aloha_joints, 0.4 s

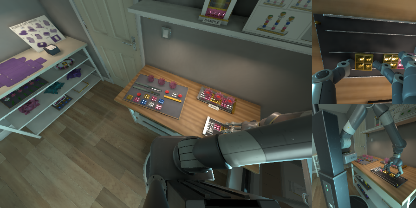R joints 88 41 19 111 -24 41 -134, 234 -450 37, 5 10 -99, 47 88 12, 46, tips 0 -36 176, 30 95 177, 0 33 178, -30 95 176. Torso joints 770. Camera 9 157 825, 53 0 -85, 1 -100 0
[1.528, 0.708, 0.337, 1.940, -0.420, 0.720, -2.330, 0.30, 0.000, -0.036, 0.176, 0.030, 0.095, 0.177, 0.000, 0.033, 0.178, -0.030, 0.095, 0.176, 0.770]

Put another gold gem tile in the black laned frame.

[1.565, 0.721, 0.370, 1.928, -0.394, 0.766, -2.376, 0.38, 0.000, -0.042, 0.176, 0.030, 0.112, 0.167, 0.000, 0.039, 0.178, -0.030, 0.115, 0.165, 0.770]
